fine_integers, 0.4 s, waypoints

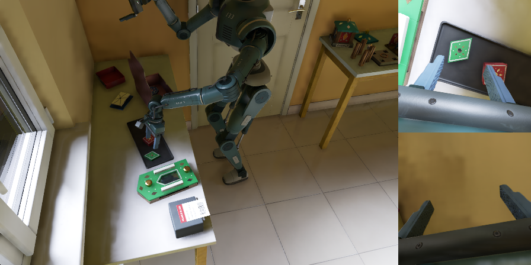R 625 -226 450, 95 22 -21, 20 5 98, 110. L 576 389 97, 22 7 -97, 33 -95 0, 66. Base. Camera 586 1310 1100, -17 -67 -73, -97 25 0
62461,-22615,45032,12258,15444,12525,11000,57589,38935,9738,-30413,-5101,-3554,6612,0,0,0

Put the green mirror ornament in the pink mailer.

62471,-22619,45029,12256,15444,12527,11000,58432,40426,7783,-30249,-5519,-3694,6612,3,-6,0
